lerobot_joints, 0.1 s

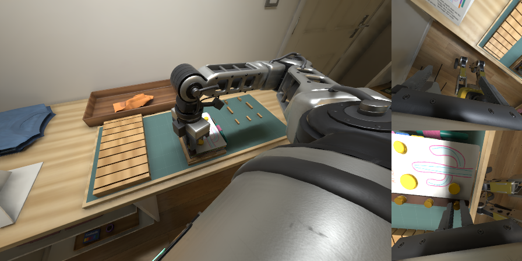R joints 71 62 -73 137 -96 96 166, 301 -208 81, 0 0 -100, -100 5 0, 16. L joints 157 56 -115 111 135 -108 54, 299 248 364, 0 0 -100, 0 -100 0, 110. Torso joints 350. Base. Head -41 48. Camera 100 -52 422, 51 -45 -74, -66 -75 0
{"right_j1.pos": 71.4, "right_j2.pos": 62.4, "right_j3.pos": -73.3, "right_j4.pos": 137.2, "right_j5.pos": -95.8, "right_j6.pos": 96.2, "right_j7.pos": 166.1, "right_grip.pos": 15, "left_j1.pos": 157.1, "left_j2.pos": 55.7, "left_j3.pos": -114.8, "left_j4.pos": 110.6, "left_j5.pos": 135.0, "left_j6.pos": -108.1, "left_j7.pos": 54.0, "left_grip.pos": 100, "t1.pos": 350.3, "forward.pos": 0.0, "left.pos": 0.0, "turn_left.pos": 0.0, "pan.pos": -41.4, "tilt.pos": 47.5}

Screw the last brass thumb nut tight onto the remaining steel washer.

{"right_j1.pos": 71.6, "right_j2.pos": 61.8, "right_j3.pos": -73.5, "right_j4.pos": 137.1, "right_j5.pos": -95.6, "right_j6.pos": 96.7, "right_j7.pos": 166.5, "right_grip.pos": 28, "left_j1.pos": 157.1, "left_j2.pos": 55.8, "left_j3.pos": -114.8, "left_j4.pos": 110.6, "left_j5.pos": 135.0, "left_j6.pos": -108.1, "left_j7.pos": 54.0, "left_grip.pos": 100, "t1.pos": 350.3, "forward.pos": 0.0, "left.pos": 0.0, "turn_left.pos": 0.0, "pan.pos": -41.4, "tilt.pos": 47.5}
